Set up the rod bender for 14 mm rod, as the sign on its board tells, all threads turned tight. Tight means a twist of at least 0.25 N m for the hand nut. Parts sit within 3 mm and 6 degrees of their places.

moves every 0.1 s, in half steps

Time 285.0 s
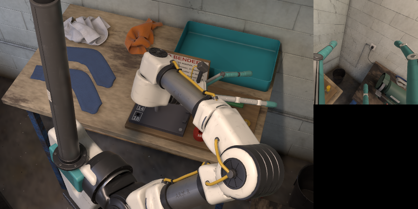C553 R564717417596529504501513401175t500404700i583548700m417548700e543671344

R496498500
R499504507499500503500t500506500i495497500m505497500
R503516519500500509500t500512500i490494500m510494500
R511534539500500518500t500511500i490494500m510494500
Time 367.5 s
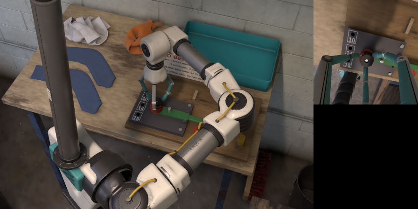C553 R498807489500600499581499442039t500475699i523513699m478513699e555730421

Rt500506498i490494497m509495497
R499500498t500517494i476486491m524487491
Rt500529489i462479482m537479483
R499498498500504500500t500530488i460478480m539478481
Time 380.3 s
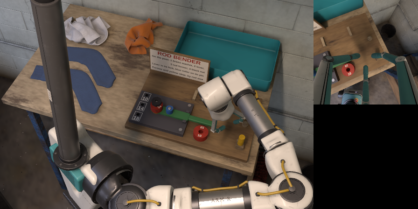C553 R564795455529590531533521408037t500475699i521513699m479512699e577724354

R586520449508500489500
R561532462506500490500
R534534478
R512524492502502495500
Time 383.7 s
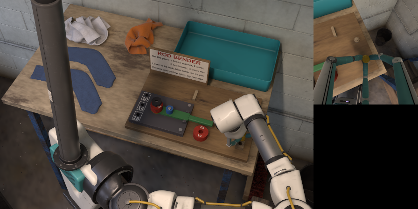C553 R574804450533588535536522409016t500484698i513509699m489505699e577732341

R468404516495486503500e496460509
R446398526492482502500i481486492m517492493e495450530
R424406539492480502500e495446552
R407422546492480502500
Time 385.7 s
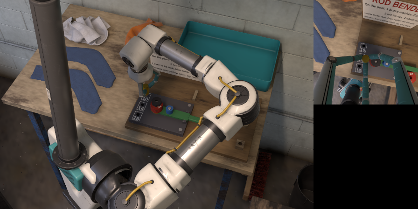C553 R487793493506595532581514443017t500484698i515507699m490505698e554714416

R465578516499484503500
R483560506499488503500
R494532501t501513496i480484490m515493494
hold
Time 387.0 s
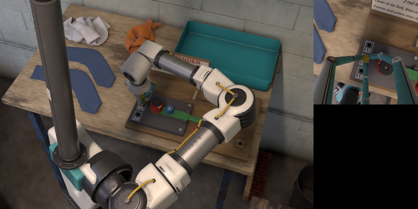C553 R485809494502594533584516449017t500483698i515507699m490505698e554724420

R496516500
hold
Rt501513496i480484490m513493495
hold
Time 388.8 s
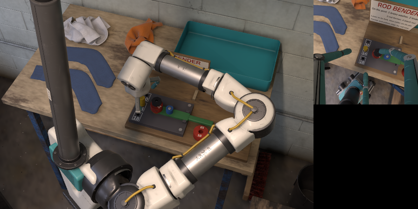C553 R485781477501588548585525453095t500445700i546526700m454526700e561710402

R497454445509500500500t500484500i515509500m485509500
R496474471t500487500i512507500m488507500
Rt500494500
hold
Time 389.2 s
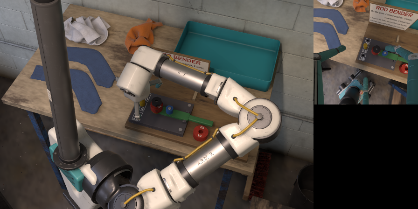C553 R485776472501586550585526454126t500430700i560534700m440534700e562706396

hold
hold
hold
hold
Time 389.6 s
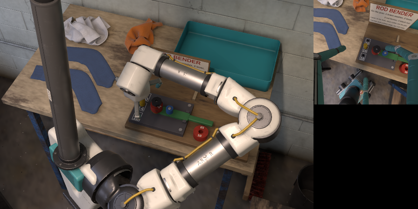C553 R485776472501587550585526454126t500430700i560535700m440535700e562706396

hold
hold
hold
hold
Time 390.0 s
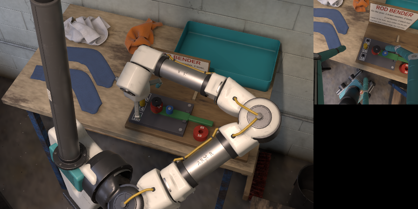C553 R485776472501587550585526454126t500430700i560535700m440535700e562706396

done
